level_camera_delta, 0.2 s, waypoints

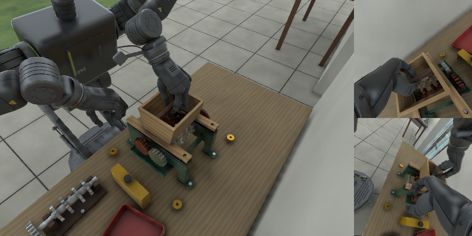R -182 474 403, 0 100 0, 80 0 60, 37, tips 15 21 125, 24 72 125, 6 72 125, -10 40 66, -22 39 60. L -1 454 438, 0 100 -1, -79 1 62, 9, tips 15 -34 124, 23 -57 125, 5 -58 125, -10 -40 61, -21 -40 54. Base. Camera 1455, 2 76 65, 100 -3 0

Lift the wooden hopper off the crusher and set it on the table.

R500499500500500500501t500500500i500500500m500500500r500500499l500500500 L500483500500500500491t502483494i499510496m500508496r500500498l500500498
